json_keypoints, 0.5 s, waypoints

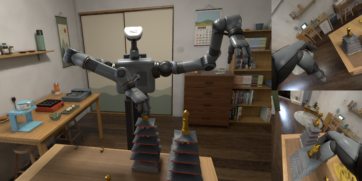R 536 53 317, -9 18 -98, 82 57 3, 13, tips 16 30 124, 25 62 125, 6 56 123, -14 42 56. L 497 503 545, 0 0 -100, -100 0 0, 96, tips 17 13 122, 29 -106 123, 6 -107 125, -18 -107 121. Base. Camera 1400 44 681, -96 -3 -28, -2 100 -4
{"right": {"points": [546.6, 32.1, 434.8, 522.8, 44.1, 316.7, 549.9, 62.8, 317.7], "thumb": [16.3, 29.8, 123.5], "index": [24.9, 62.2, 125.3], "middle": [5.6, 56.2, 122.7], "ring": [-13.5, 42.4, 56.4]}, "left": {"points": [497.5, 504.0, 665.2, 439.4, 503.5, 545.3, 555.4, 503.4, 545.2], "thumb": [16.9, 12.6, 122.0], "index": [29.1, -106.0, 123.5], "middle": [5.6, -106.9, 124.6], "ring": [-18.0, -107.0, 121.0]}, "base": [0.0, 0.0, 0.000]}

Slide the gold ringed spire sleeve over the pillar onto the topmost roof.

{"right": {"points": [545.8, 33.5, 434.4, 519.5, 43.7, 316.2, 551.6, 65.8, 317.3], "thumb": [16.5, 27.3, 123.5], "index": [25.0, 65.6, 125.5], "middle": [5.6, 59.6, 122.7]}, "left": {"points": [497.3, 504.9, 665.0, 439.2, 504.4, 545.1, 555.2, 504.3, 545.0]}}
